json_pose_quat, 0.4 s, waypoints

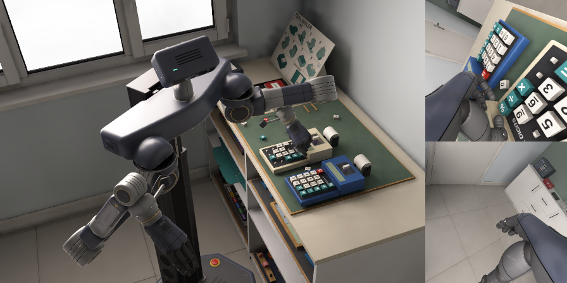R 277 -364 319, 1 0 -100, 100 1 1, 96, tips 15 -12 123, 21 106 124, 4 106 125, -13 107 122, -28 104 102. L 208 479 62, 22 29 -93, -80 59 0, 16, tips 16 -25 107, 17 -68 108, 7 -44 64, -10 -42 57, -22 -42 51. Base. Camera 940 -962 1406, -50 60 -62, 80 60 -7
{"right": {"position": [0.277, -0.364, 0.319], "rotation": [0.002, 0.705, 0.709, 0.002], "gripper": 0.096, "thumb": [0.015, -0.012, 0.123], "index": [0.021, 0.106, 0.124], "middle": [0.004, 0.106, 0.125], "ring": [-0.013, 0.107, 0.122], "little": [-0.028, 0.104, 0.102]}, "left": {"position": [0.208, 0.479, 0.062], "rotation": [0.165, -0.443, 0.877, 0.082], "gripper": 0.016, "thumb": [0.016, -0.025, 0.107], "index": [0.017, -0.068, 0.108], "middle": [0.007, -0.044, 0.064], "ring": [-0.010, -0.042, 0.057], "little": [-0.022, -0.042, 0.051]}, "base": [0.000, 0.000, 0.000]}

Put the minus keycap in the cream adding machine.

{"right": {"position": [0.276, -0.364, 0.319], "rotation": [-0.001, 0.707, 0.707, 0.000]}, "left": {"position": [0.212, 0.482, 0.102], "rotation": [0.139, -0.215, 0.966, 0.032], "gripper": 0.020, "thumb": [0.016, -0.023, 0.106], "index": [0.017, -0.071, 0.108], "middle": [0.006, -0.043, 0.073], "ring": [-0.010, -0.040, 0.062], "little": [-0.022, -0.039, 0.059]}}
